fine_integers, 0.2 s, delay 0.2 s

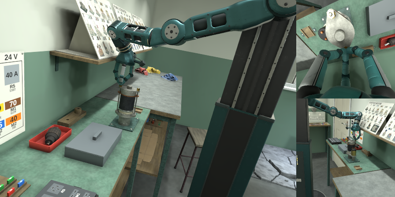R 44 -552 220, 1 -6 -100, 86 -50 4, 0, tips 0 -6 149, 9 5 150, -7 4 150. Base. Camera 821 -28 462, -86 -41 -31, -47 86 18
4442,-55221,22023,26704,15313,-312,0,0,-563,14928,894,516,14984,-670,387,14957,0,0,0

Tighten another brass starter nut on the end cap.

4600,-55230,22090,24940,17996,-267,2499,0,-2286,15277,1781,1008,15269,-1793,1000,15240,-10,1,-2
